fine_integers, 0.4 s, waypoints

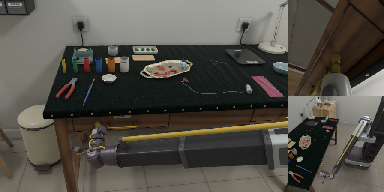R 557 778 28, 100 0 0, 0 71 70, 0. Camera -288 722 695, 84 -14 -53, -14 -99 4
55695,77828,2785,6108,14824,6117,0

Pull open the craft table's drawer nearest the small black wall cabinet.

39527,77979,2766,6091,14818,6130,0
